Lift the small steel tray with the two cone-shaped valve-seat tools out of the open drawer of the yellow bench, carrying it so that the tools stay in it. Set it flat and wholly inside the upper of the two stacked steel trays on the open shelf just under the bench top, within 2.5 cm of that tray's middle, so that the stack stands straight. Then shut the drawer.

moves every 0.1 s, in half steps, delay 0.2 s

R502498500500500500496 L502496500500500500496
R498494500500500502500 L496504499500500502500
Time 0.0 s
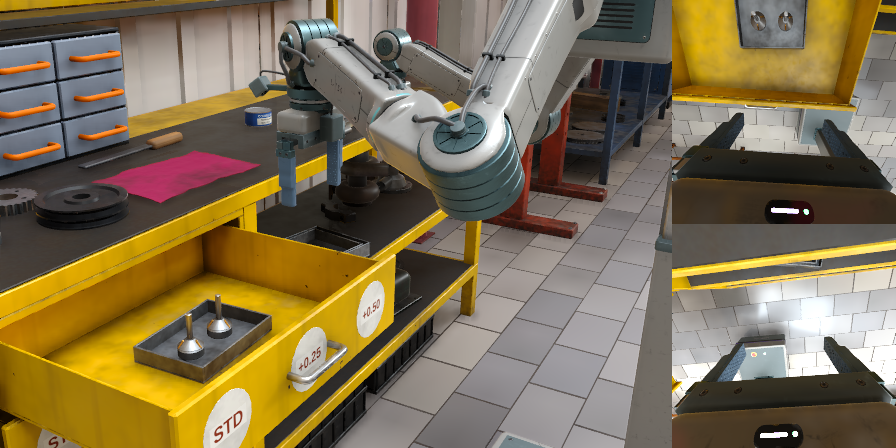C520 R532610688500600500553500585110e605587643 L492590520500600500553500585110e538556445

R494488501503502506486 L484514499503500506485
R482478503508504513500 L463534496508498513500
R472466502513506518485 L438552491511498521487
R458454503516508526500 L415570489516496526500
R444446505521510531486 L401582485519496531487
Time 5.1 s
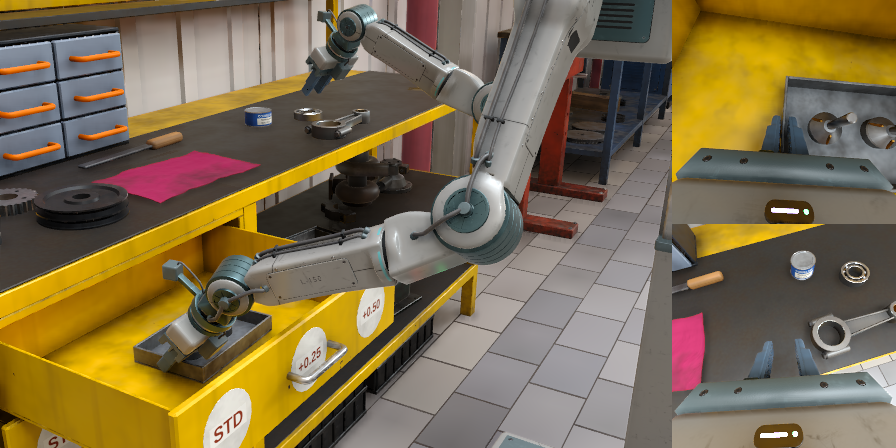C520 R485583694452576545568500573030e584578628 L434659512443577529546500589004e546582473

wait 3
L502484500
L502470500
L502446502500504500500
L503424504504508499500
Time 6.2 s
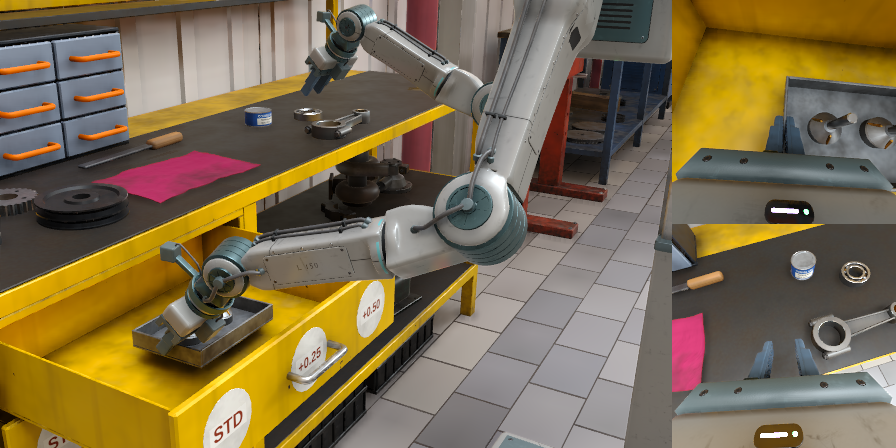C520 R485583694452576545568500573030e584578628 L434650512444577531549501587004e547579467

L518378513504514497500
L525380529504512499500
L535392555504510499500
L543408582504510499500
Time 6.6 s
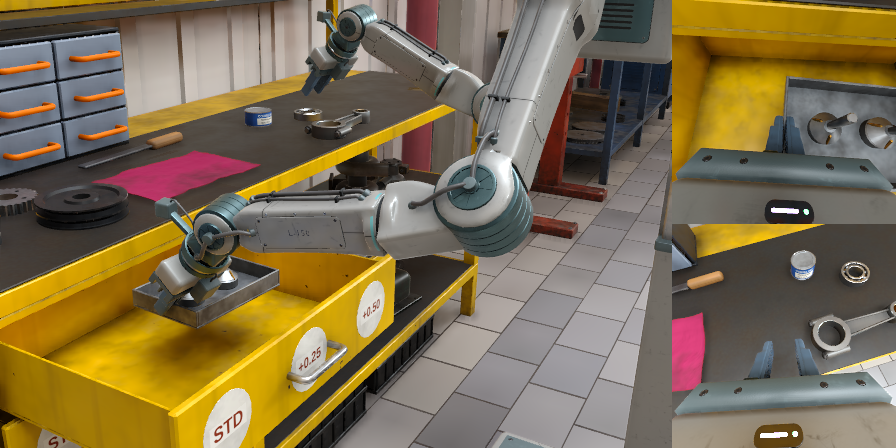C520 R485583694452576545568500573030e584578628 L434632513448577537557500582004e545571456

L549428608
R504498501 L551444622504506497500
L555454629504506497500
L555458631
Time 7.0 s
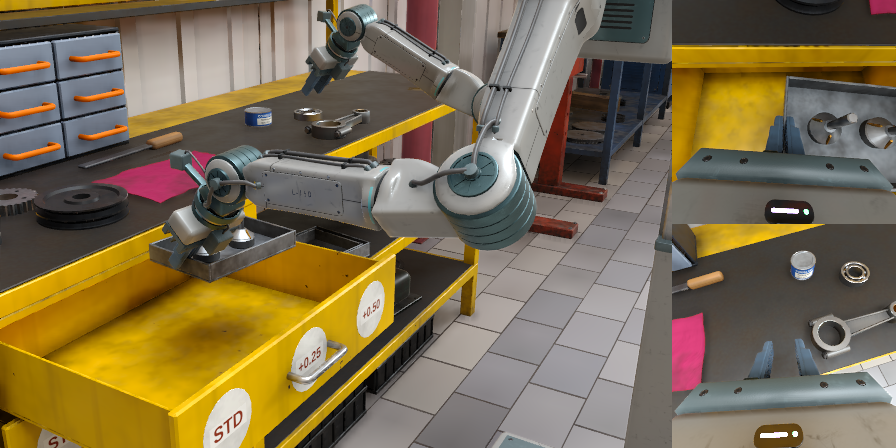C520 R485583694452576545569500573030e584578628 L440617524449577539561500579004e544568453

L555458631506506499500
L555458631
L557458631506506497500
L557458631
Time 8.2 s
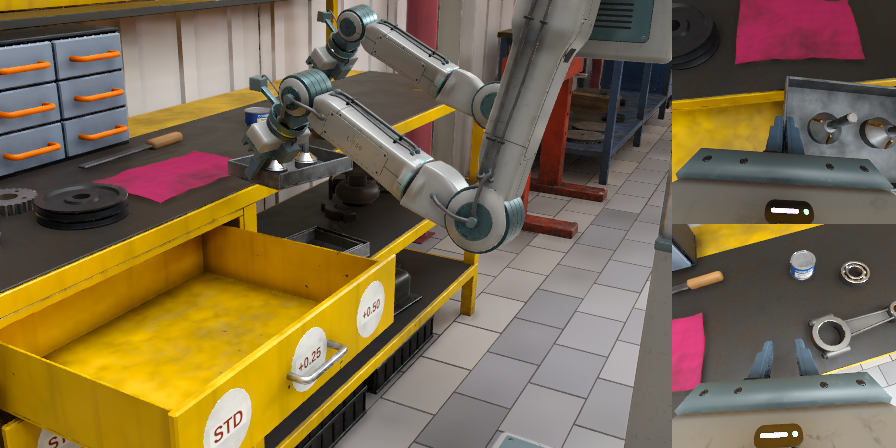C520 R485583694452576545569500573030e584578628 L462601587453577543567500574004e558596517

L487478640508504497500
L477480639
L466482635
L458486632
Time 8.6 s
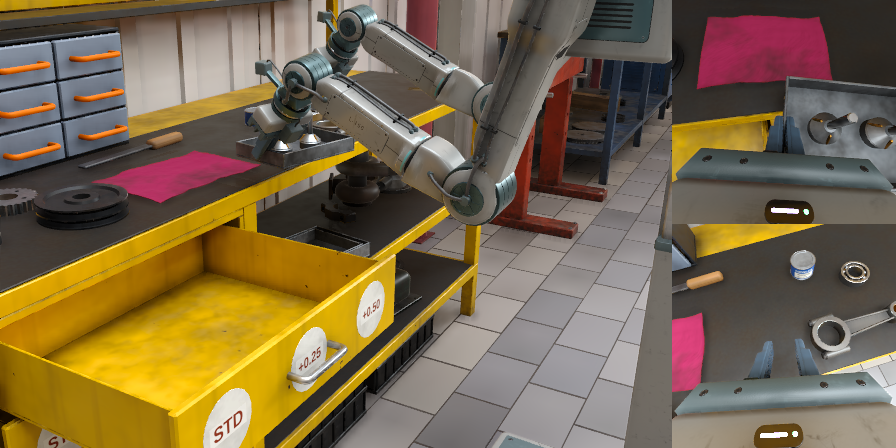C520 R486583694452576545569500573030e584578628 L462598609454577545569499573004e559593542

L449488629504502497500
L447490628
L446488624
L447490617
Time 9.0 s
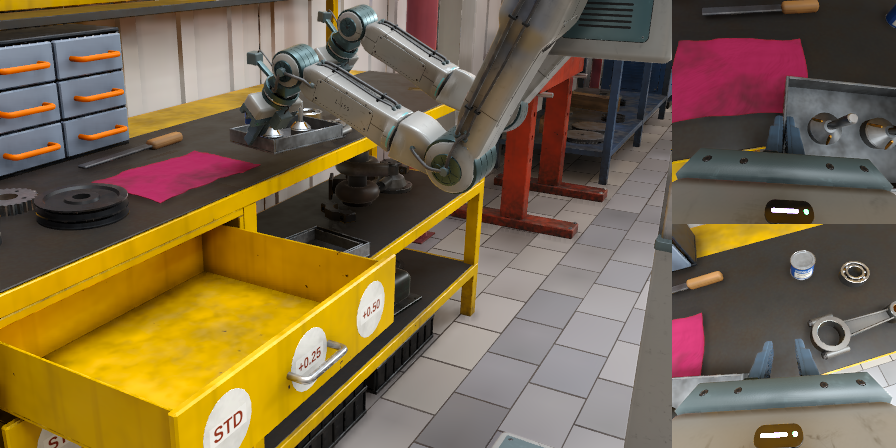C520 R486583694452576545569500573030e584578628 L456597631454577545569498572004e553584559

L453488602
L463490585
L473490561
L482490541
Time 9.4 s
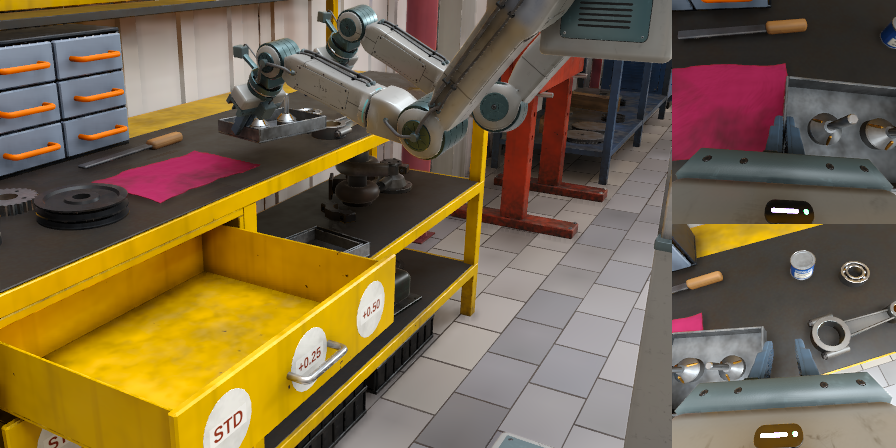C520 R486583694452576545569500573030e584578628 L447597651455577545569499572004e542573571

L489492520
L495492507
hold
hold
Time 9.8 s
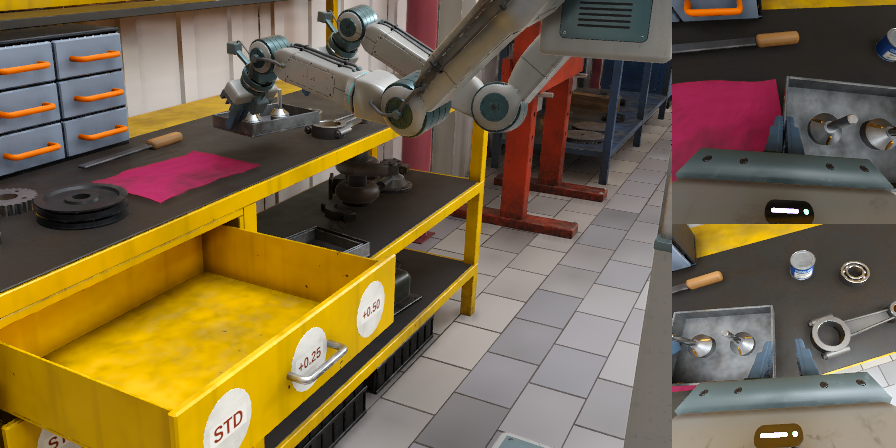C520 R486583694452576545568500573030e584578628 L443596660455577545570498572004e536566576

hold
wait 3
L505492495
hold
hold
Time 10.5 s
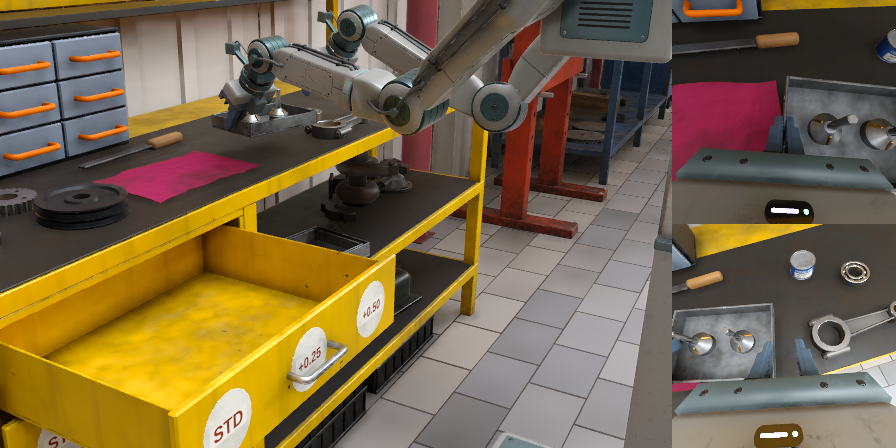C520 R486583694452576545568500573030e584578628 L442596661455577546570498572004e536565576

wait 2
R495502493500500500497
R484508488500502500500
R474518486500504500500
R468526487
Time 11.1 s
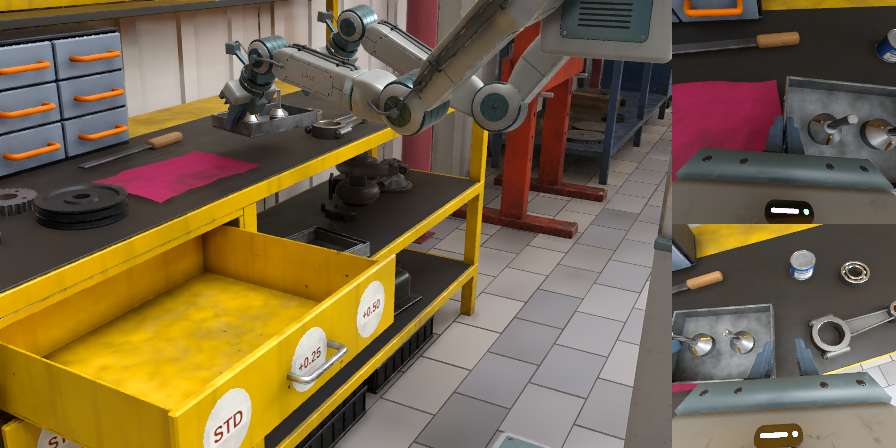C520 R485584694452576545568500573030e584578628 L442596660455577546570498572004e536565576

R470530492500502502497
R478532501
R485532508
R488530512
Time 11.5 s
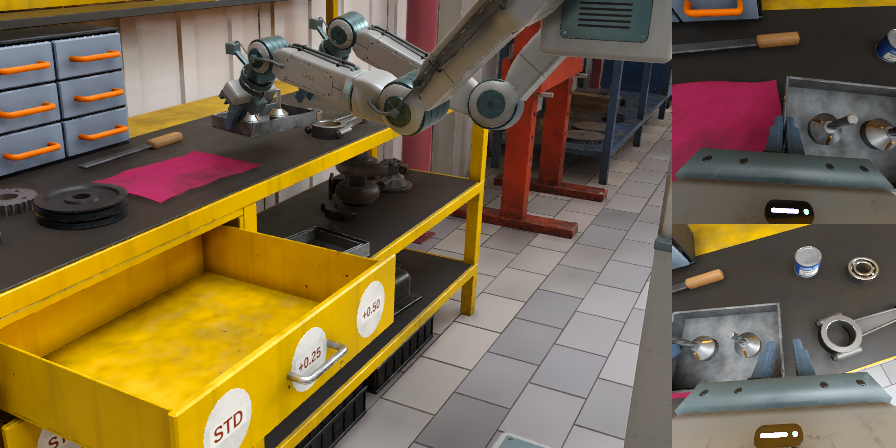C520 R480588693453576546570500572024e582576627 L442596660455577546570498572004e536565576

R490528512500500500500
R491522509
R495514505
hold
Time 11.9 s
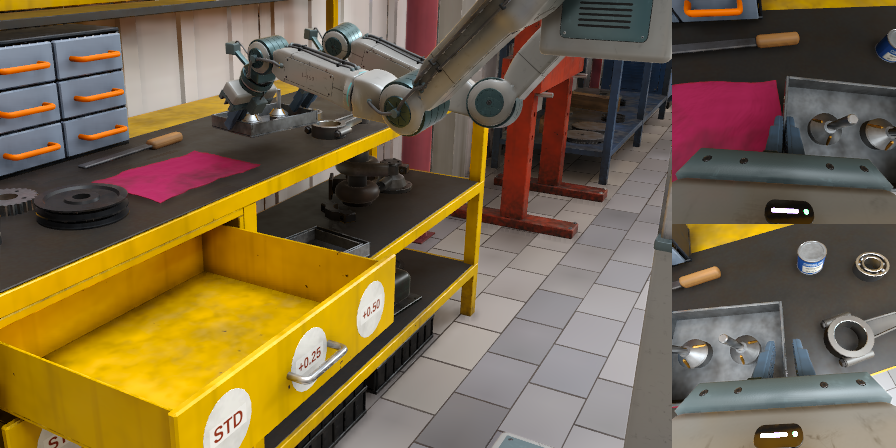C520 R478593695453575546570500572024e581576629 L442596660455577546570498572004e536565576

hold
hold
hold
hold
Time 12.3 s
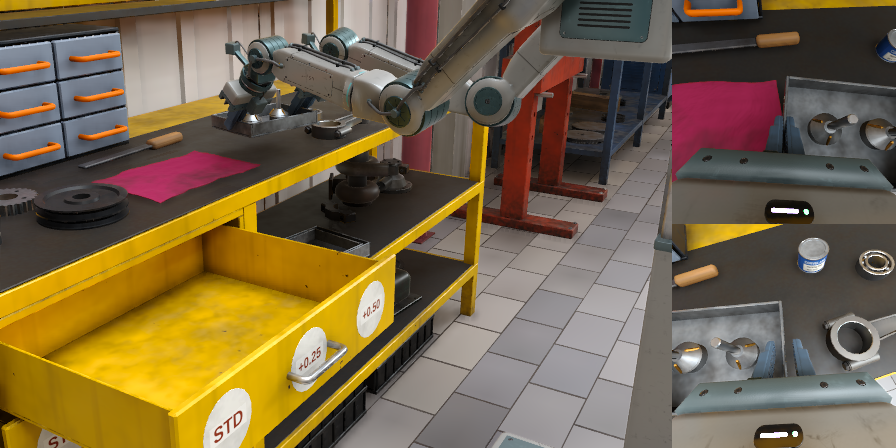C520 R476596695453576546570500572024e581576630 L442596660455577546570498572004e536565576

L504492497
R503494495
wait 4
R502496498500500500476
hold
hold
hold
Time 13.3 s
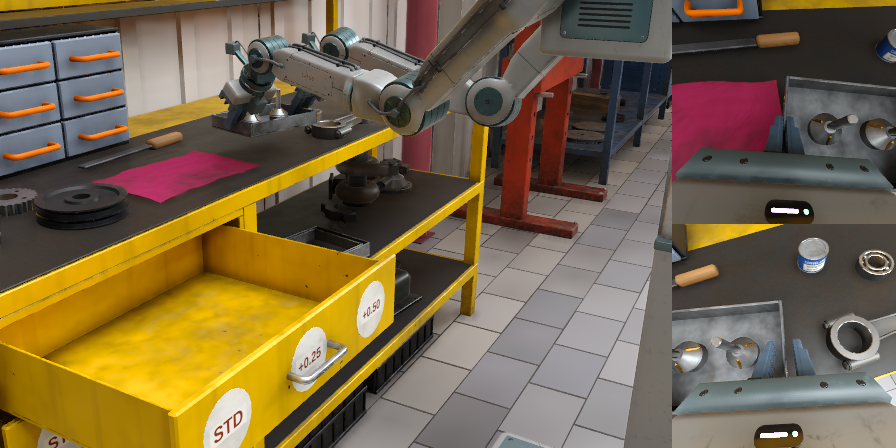C520 R477596695453576546570500572024e581576629 L442596660455577546570498572004e536565576

hold
hold
hold
hold
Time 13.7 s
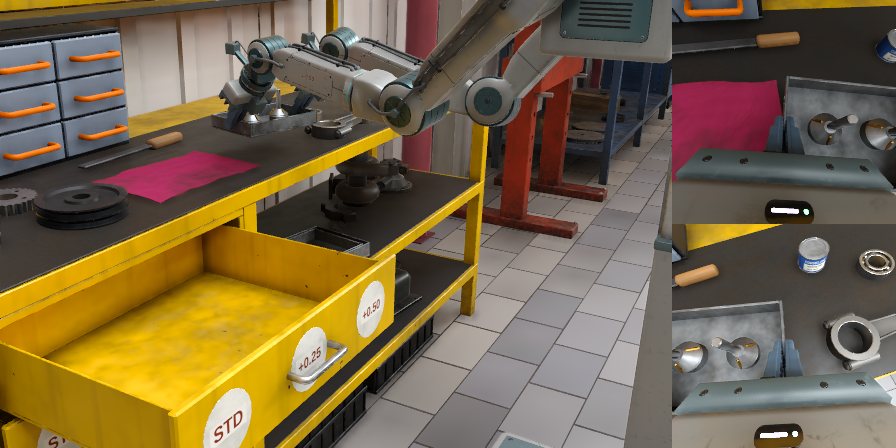C520 R476596695453576546570500572003e581575629 L442596660455577546570498572004e536565576

hold
hold
L504494499500500500519
hold
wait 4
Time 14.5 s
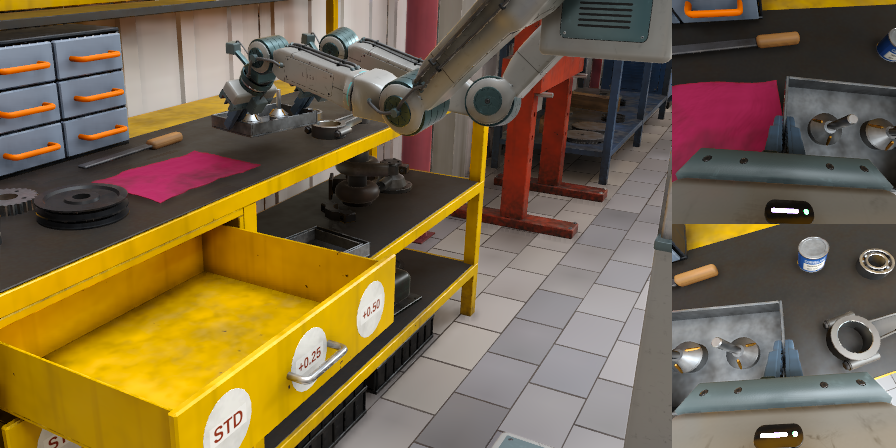C520 R477596695454576546570500571003e581575630 L442596660454577545570499572015e536565576

L505492495
L509478493
L512460488
L517440481
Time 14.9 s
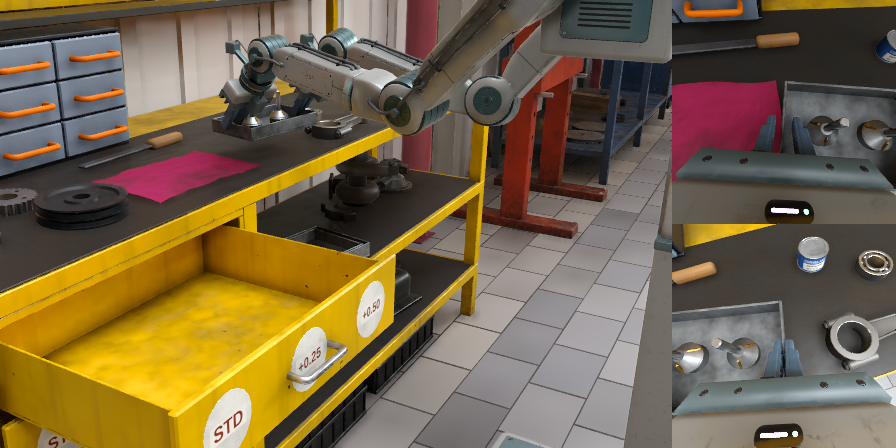C520 R476596695454576546570498572003e581575629 L442596660455577546570498572023e536565576

R508490497 L525434464
R517490495 L534444432500498500500
R534492495 L541460400500496502500
R552492494 L546474378500494502500
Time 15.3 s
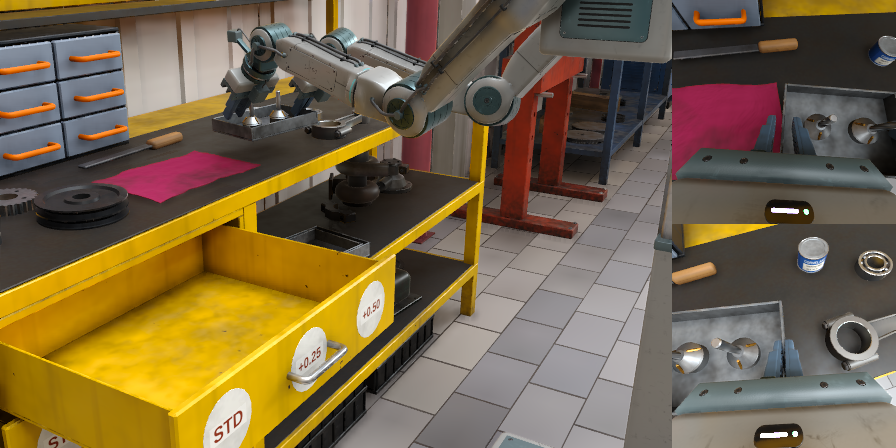C520 R476596695454576546570498572003e581575629 L444588658455577546569498572023e538567576

R570492493497498505500 L548484367498492502500
R590492492 L551490362498492500500
R608492493497498505500 L556496364496492499497
R622494493497498505500 L562500365496494499497
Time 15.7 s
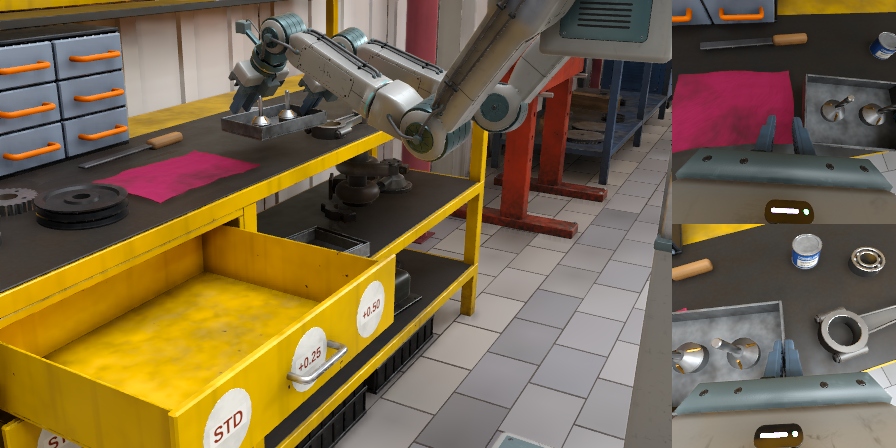C520 R483596695454576546569499572003e586579628 L451584641453576544568499574023e546576569

R633494494497498505500 L567508368495494497500
R637494493499498504500 L571514370493494495500
R639494493497498505500 L575518373493492493500
R639498493497496505500 L580524376493492493500
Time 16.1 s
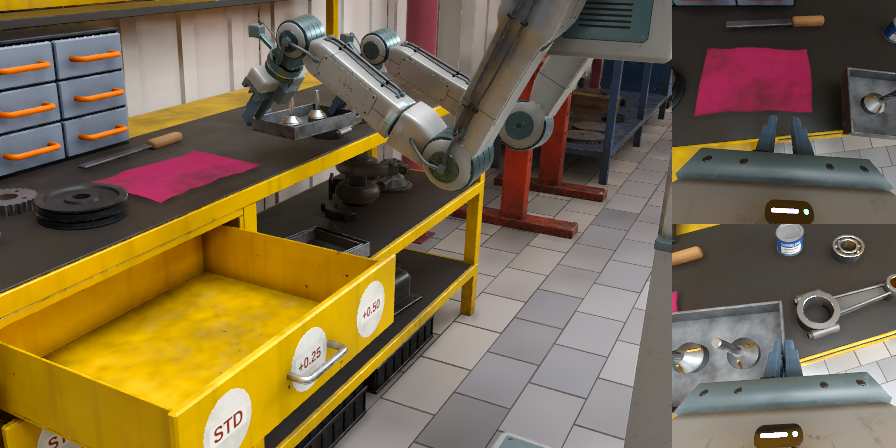C520 R501596694452576544568500573003e599588625 L459584620452577541565500576020e554586557

R637508497 L583528380493494491495
R634522501 L587532383492494489500
R625538507498498502500 L587534385490494489500
R609552509 L590536387490494489500
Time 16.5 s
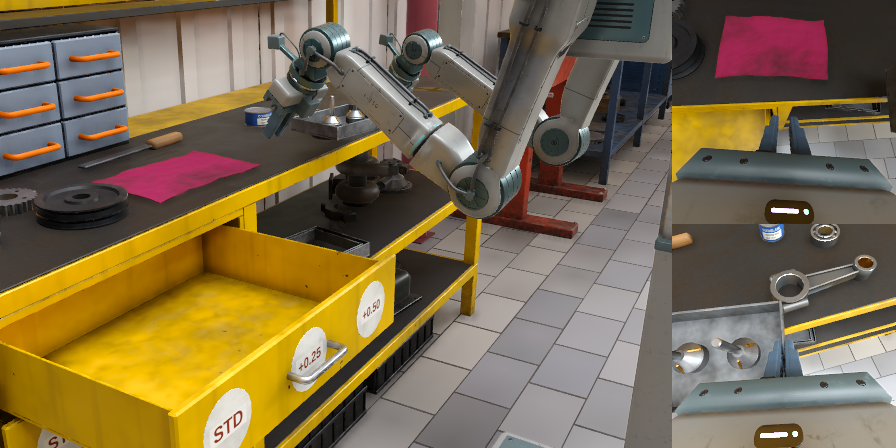C520 R520596694451576543567501575003e618595626 L470587602453580537562500579015e564593544

R589556512496496503500 L590536387490494489495
R569556512 L590536387492494487500
R550546510 L587536385492494487500
R535536507 L587536385492494487500
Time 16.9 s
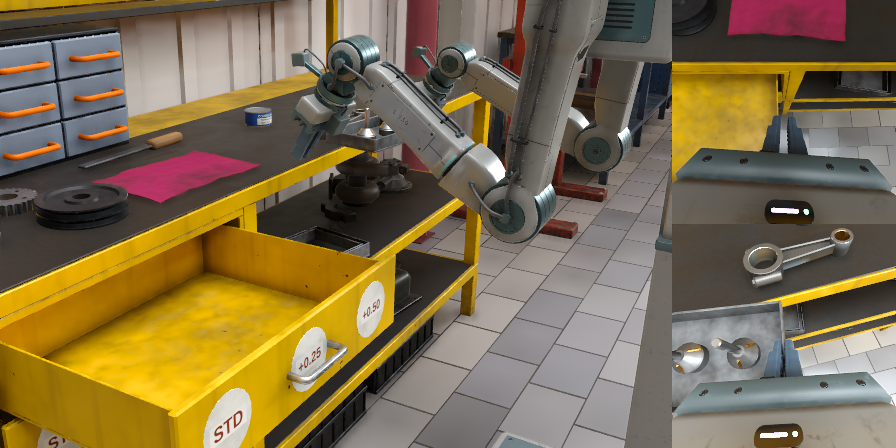C520 R541604695450576542565501576003e641598630 L486593582457585531559500581009e574598528

R523522503 L587536385492494489500
R512508500499500504500 L590536387492494489500
L590534387492494489503
L590534389492494489503
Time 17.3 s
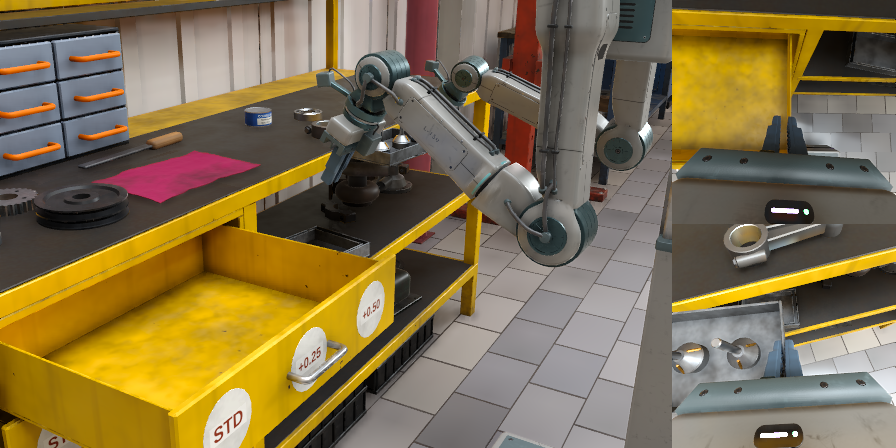C520 R548612697450576541565501576003e651597633 L499599564462589526556500583009e583598505

L588532391492494489491
L582530400494494489500
L570526414495496491500
L553518435497496492500
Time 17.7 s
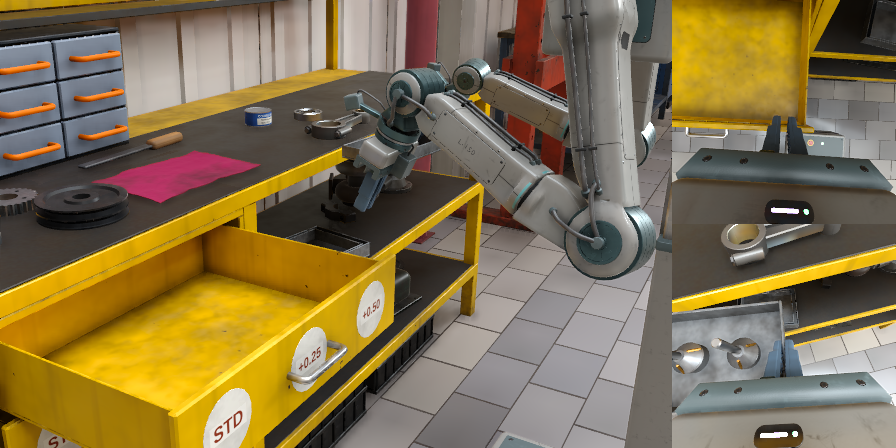C520 R548612698449576542565501576003e652597633 L513605546466592521553501585009e593591478

L536512458497498494500
hold
hold
hold
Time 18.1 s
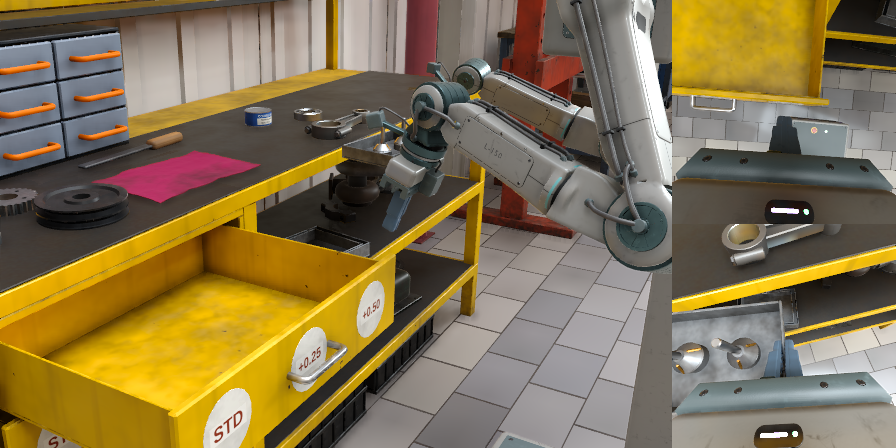C520 R548612697449576542565501576003e652597633 L523609534470594518551500586000e596579458

hold
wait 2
L502500498
R502492498 L502500498
hold
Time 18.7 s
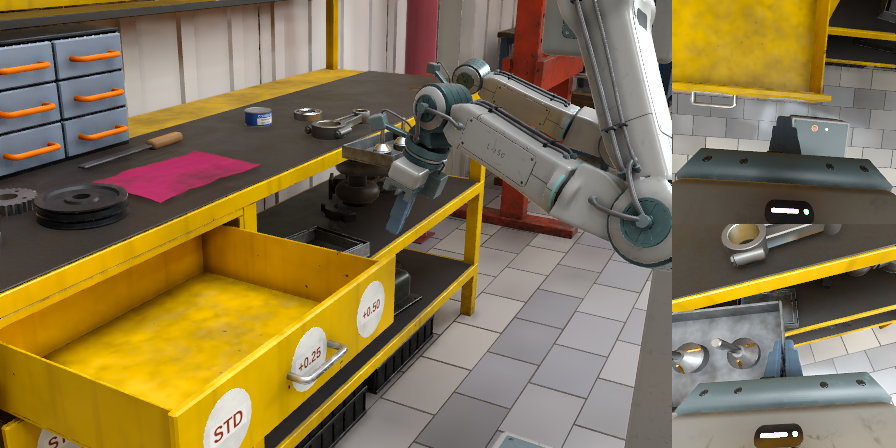C520 R548612697449576542565501576003e652597633 L524609534470594517551500586000e596578456

hold
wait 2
R503498495 L502502498
R503506495e505512507 L502512498e500512498
R503518495e505524507 L502524498e500526498
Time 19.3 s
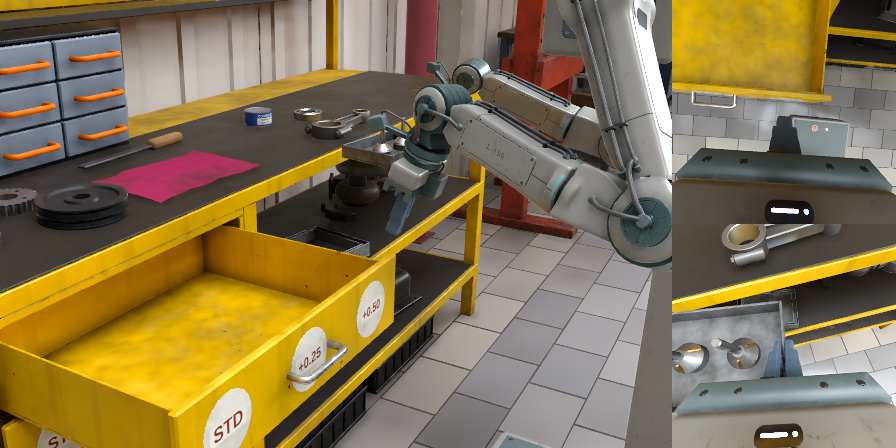C520 R548612698449576542565501576003e652597633 L524610533470594517551500586000e596578456

R502532498e505538507 L504536499e498540500
R502542498e505546507 L502546500e500548500
R500554498e505552505 L502556500e505554503
R502558498e507554503 L502562500e507556503
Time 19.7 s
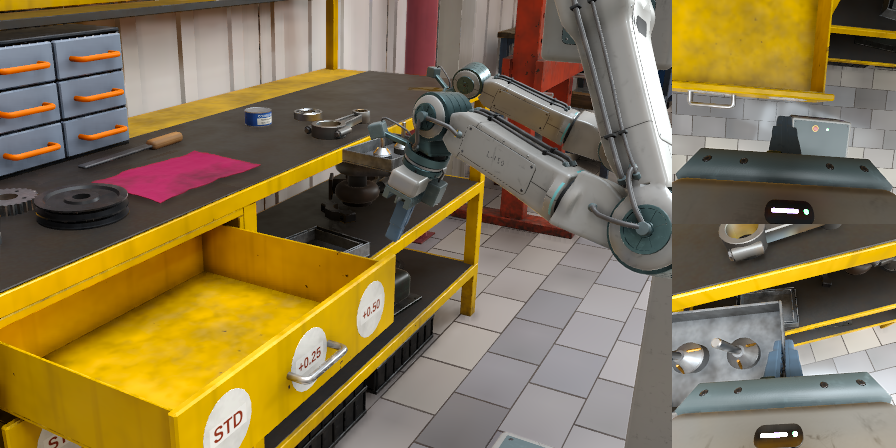C520 R548615697449576542565501576003e652600633 L524613533470594517551500586000e596581456

R502558498e507554503 L502562500e507556503
R502552498e507554505 L504556497e502556502
R502548498e505554507 L504552497e500556500
R501548496e505554507 L502552498e498556500
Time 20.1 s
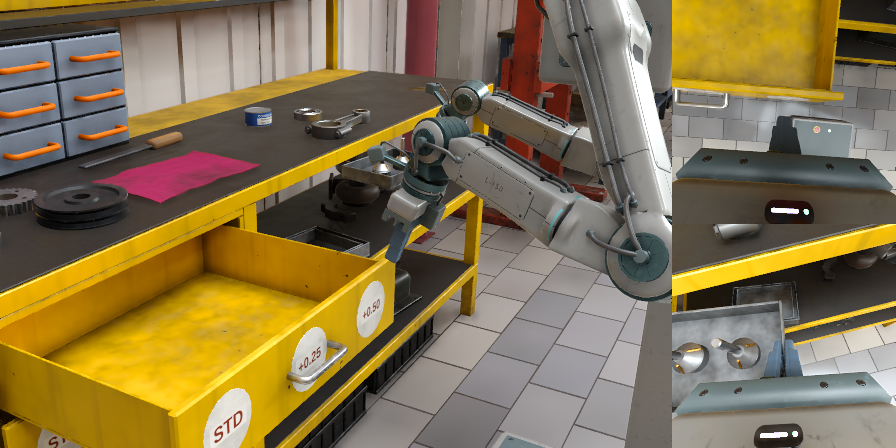C520 R548624697449576542565501576003e652609633 L524622533471594517551500586000e597590456

R502550498e505554505 L502554498e500556500
R502548498e505554505 L502554500e498556500
R502550498e505554505 L502554500e500556500
R501548496e505554507 L502552500e500556500
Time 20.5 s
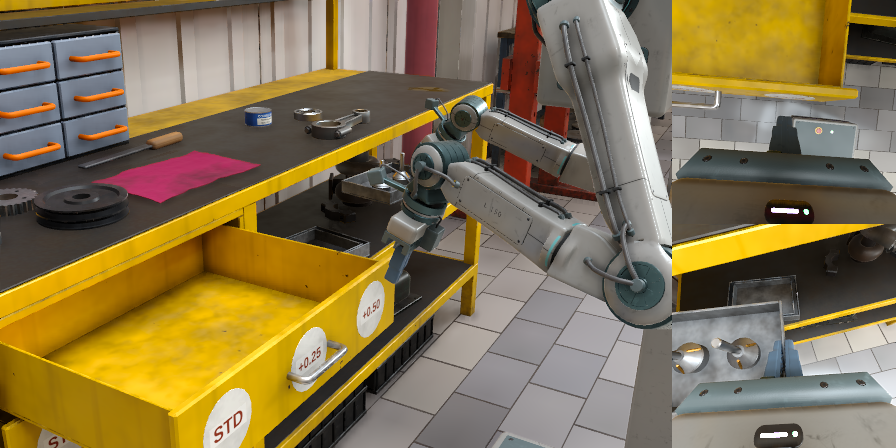C520 R548634697449576542565501576003e652618633 L524632533470594517551500586000e597599456

R501550496e505554505 L502554500e500556500
R502548498e505554507 L502552498e498556500
R502548498e505554507 L502554498e500556500
R502548498e505554507 L502552498e500556500
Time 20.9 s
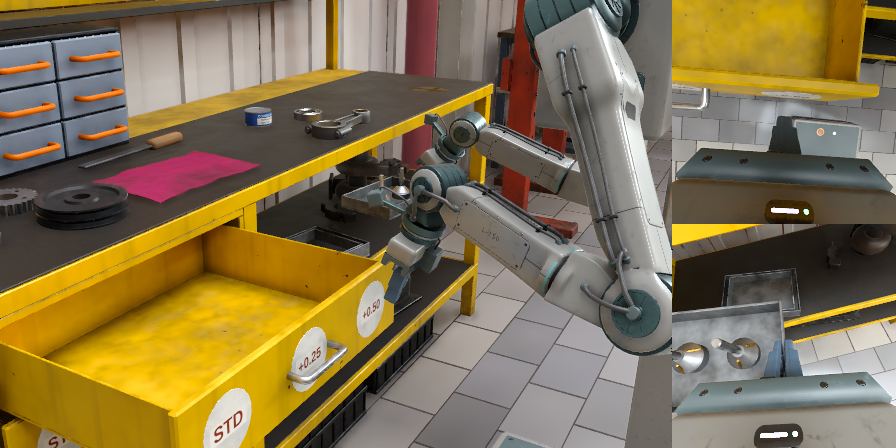C520 R548644697449576542565501576003e652627632 L524641533470594517551500586000e597608456

R502548498e505554507 L502554500e500556500
R502548498e505554507 L502552500e500556500
R502546498e505554507 L502550500e498556498
R502550498e505554505 L502552500e500556500
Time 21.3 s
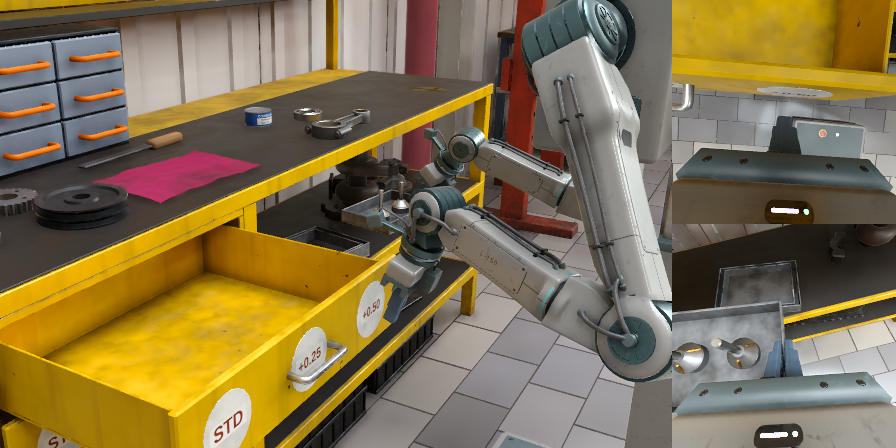C520 R548652697449576542565501576003e652636633 L524650533470594517551500586000e597617456

R502548498e505554507 L502552498e498554498
R502548498e505554505 L502552498e500556500
R501546496e505554507 L502550498e498554498
R501542496e505554507 L502546500e495554497
